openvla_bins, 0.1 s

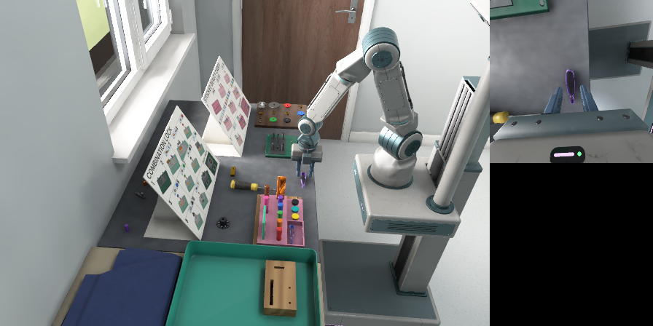R 227 39 1523, 0 79 62, 99 7 -9, 34. Base. Camera 1005, 0 -79 -61

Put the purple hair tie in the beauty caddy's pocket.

128 132 131 128 128 128 79 128 128 128
